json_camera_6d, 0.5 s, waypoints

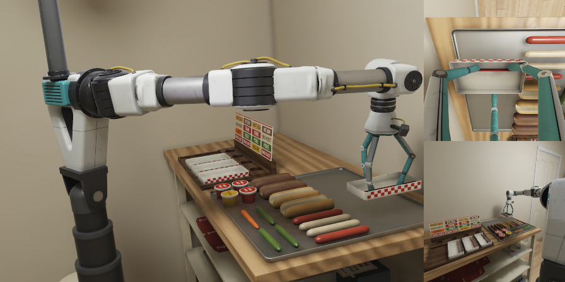R 447 114 1147, 8 95 30, -97 0 26, 83, tips 0 -46 199, 40 22 199, -44 26 200. Base. Camera 504, -10 -97 -23
{"arm": {"position": [0.447, 0.114, 1.147], "rotation": [-0.248, 0.309, -0.918, -0.966, -0.001, 0.260], "gripper": 0.083, "thumb": [0.000, -0.046, 0.199], "index": [0.040, 0.022, 0.199], "middle": [-0.044, 0.026, 0.200]}, "base": [0.000, 0.000, 0.000]}

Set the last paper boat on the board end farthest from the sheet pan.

{"arm": {"position": [0.345, 0.097, 1.230], "rotation": [-0.247, 0.308, -0.919, -0.966, -0.002, 0.259], "gripper": 0.081, "thumb": [0.000, -0.047, 0.199], "index": [0.040, 0.024, 0.199], "middle": [-0.042, 0.025, 0.200]}, "base": [0.000, 0.000, 0.000]}
